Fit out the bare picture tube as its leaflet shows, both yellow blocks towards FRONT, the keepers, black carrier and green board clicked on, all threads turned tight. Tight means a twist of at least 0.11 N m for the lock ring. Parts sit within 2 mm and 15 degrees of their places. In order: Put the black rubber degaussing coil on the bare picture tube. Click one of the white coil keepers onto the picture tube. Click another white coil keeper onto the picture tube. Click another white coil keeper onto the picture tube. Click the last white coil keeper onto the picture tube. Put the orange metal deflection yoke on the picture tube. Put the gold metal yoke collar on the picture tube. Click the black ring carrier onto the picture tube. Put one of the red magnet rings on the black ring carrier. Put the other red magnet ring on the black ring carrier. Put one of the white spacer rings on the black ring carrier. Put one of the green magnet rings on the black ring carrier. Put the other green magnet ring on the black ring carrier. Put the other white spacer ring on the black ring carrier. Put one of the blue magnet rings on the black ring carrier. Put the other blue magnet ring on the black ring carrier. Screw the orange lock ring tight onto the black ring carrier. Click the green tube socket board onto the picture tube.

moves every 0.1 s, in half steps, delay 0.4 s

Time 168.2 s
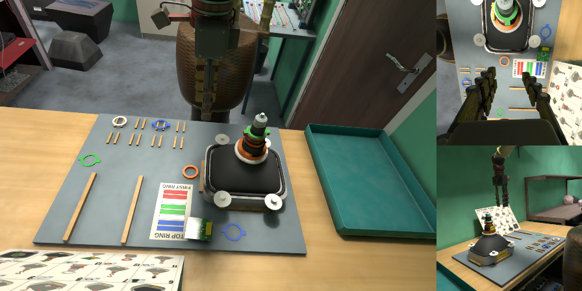C549 R501578351501600500504500400050e509462445

R408556509500504500500
R411560511500504500500
R411560513498504502500
R411560515498504502500
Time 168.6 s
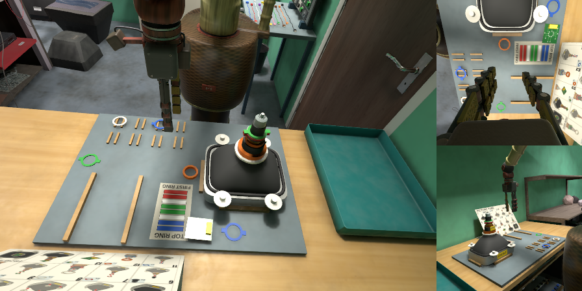C549 R481590352500600500502500400050e500467441

R413560515498504502500
R415562515500504502500
R417562515500504502500
R417564519
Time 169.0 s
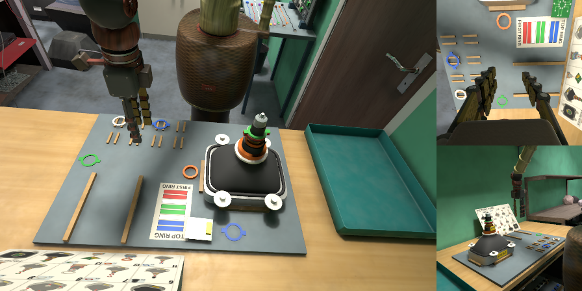C549 R461603354501600500499500400050e490474436

R417564519498504502500
R419564521
R421562521498504502500
R423560521500504502500
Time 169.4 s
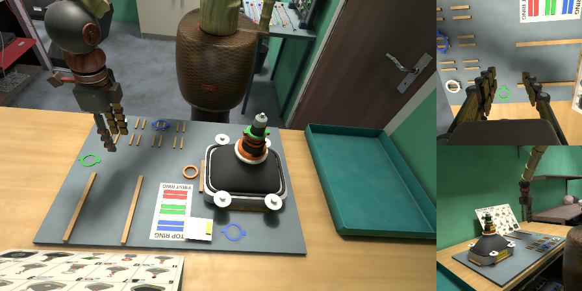C549 R443617357501600501496501400050e479483432

R435552520500504502500
R449542517498504502500
R465528514498504502500
R479518509
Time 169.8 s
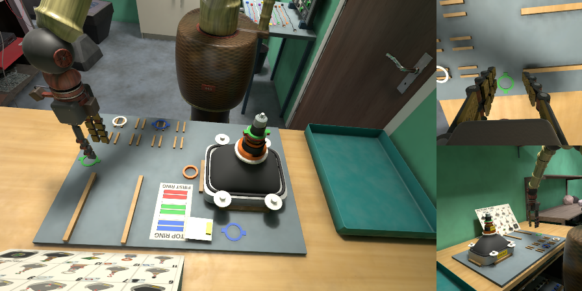C549 R425632361501600501493501400050e467494430

R490506505500502502500
hold
hold
hold
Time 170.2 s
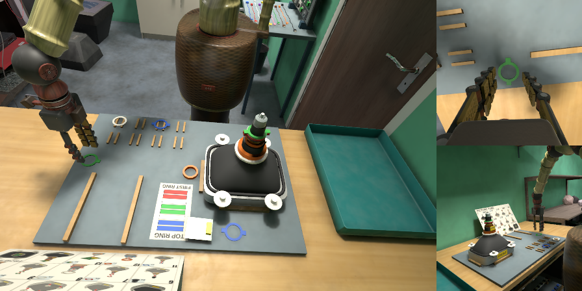C549 R416639364500600500491500400050e461500430

R502496502
hold
R504496502
R506496502
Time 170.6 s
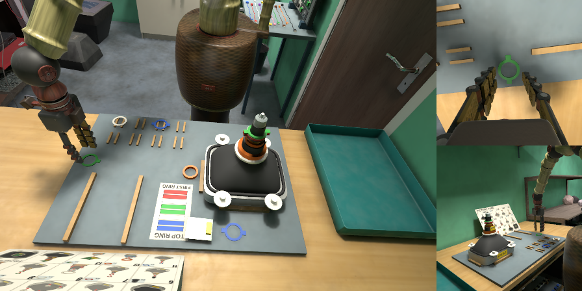C549 R416640364500600500490500400050e461500429

hold
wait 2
R502506502
R504520504
R506530504
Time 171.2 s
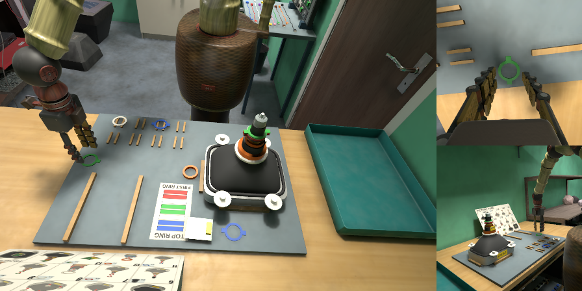C549 R417640364500600500490500400050e461500429

R504532502
R502524502
R502514504
R502504502
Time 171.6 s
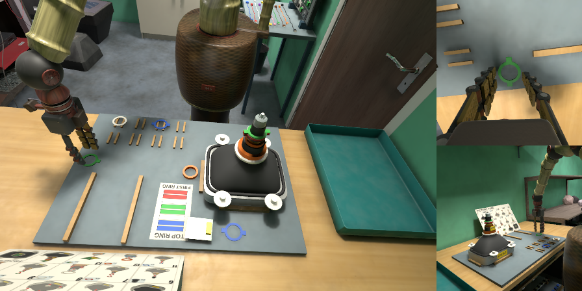C549 R417644364500600500490500400050e461503428

hold
R502500502500500500484
hold
hold
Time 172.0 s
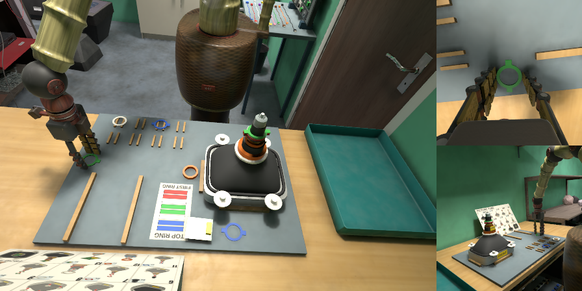C549 R417648364500600500490500400050e460505427

hold
hold
hold
hold
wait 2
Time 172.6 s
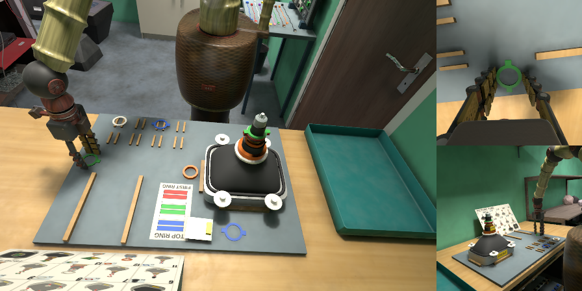C549 R417648364500600500490500400046e460505427

hold
hold
hold
R504486504
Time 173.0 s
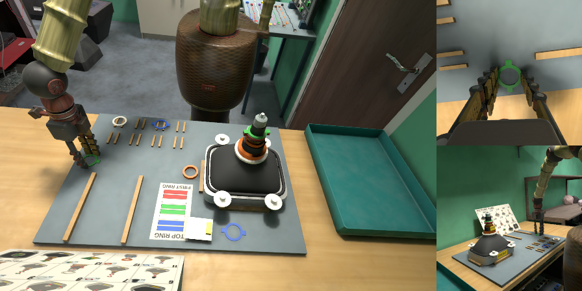C549 R417648364500600500491500400042e460505427

R508472504
R522452501500498500500
R540440500500496500500
R558428497500496500500
R572422496
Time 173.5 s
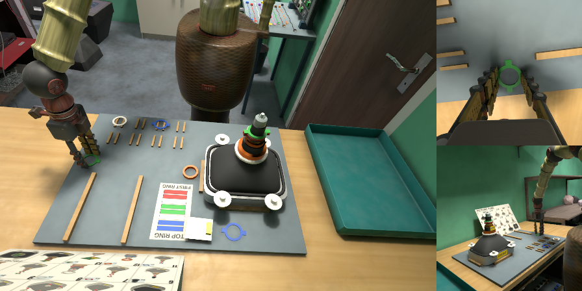C549 R417647364500600500490500400042e461504428

R582420493502496498500
R586422493502494498500
R588424493
R588426493500496500500
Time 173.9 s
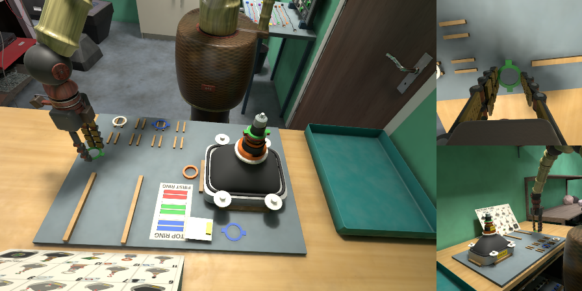C549 R426634364499600500493499400042e469492431

R590426493
R592426493500496498500
R592428493500496498500
R592430493502496498500
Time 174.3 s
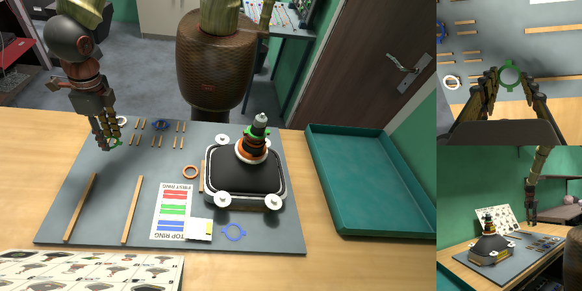C549 R444619362500600500496500400042e481479435

R594432493502496498500
R594434493500496498500
R596434492500496498500
R596434492500496498500
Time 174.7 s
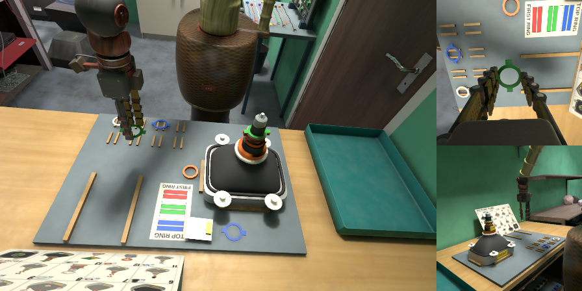C549 R463604360499600499498499400042e493470441

R596436490502496498500
R596438490502496498500
R596440490500494498500
R598444492
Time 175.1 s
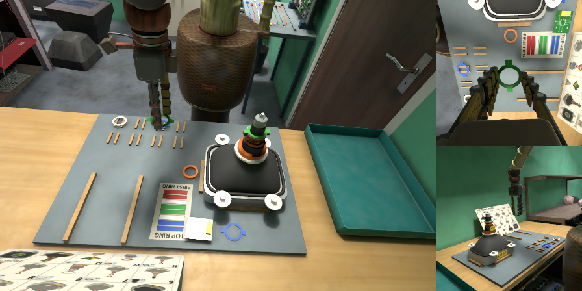C549 R484590359499600500501500400042e503463447

R600448494500496498500
R602450492500496500500
R600458490500496500500
R598470492500496498500
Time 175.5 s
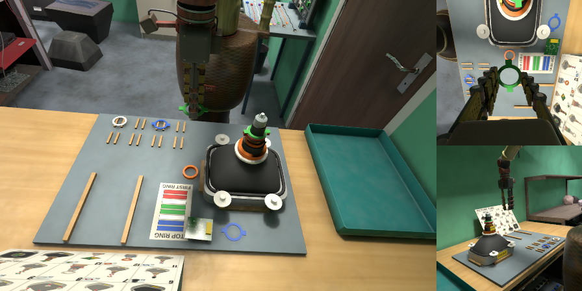C549 R504578357500600500505500400042e512459450

R584492493500496498500
R566510496500496498500
R540530498500496498500
R520542501500496498500
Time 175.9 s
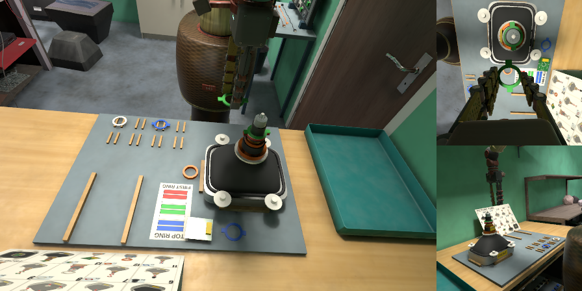C549 R526569355499600500507500400042e520458451

R506540504
R500530504
R498514502
R498502502
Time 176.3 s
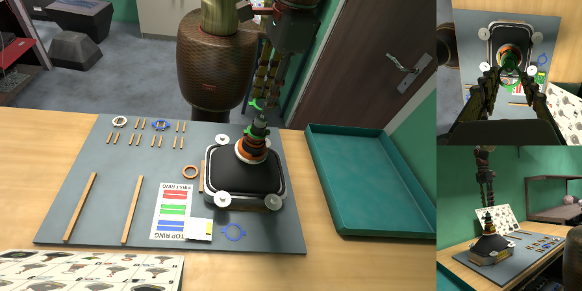C549 R539573353499600500510500401042e524460448

hold
hold
hold
hold
